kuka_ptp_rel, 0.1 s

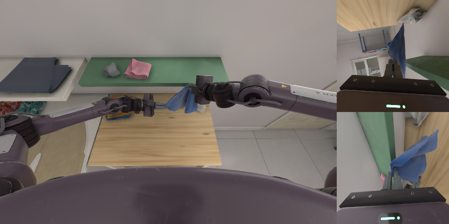R joints 87 64 -101 128 -26 -35 31, 531 -105 407, 73 37 -58, -63 1 -78, 6. L joints 55 47 -89 89 -11 28 32, 511 14 274, 17 -93 -33, 96 8 28, 3. Torso joints 941. Base. Head 0 58. Camera 126 0 837, 53 0 -85, 0 -100 0

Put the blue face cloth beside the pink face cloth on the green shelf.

R: PTP_REL {A1 -0.56, A2 0.63, A3 -0.38, A4 0.39, A5 1.97, A6 -0.54, A7 -1.75}
R: GRIP(5.0)
L: PTP_REL {A1 0.61, A2 2.28, A3 0.06, A4 3.28, A5 -0.02, A6 -3.49, A7 -1.13}
L: GRIP(0.3)
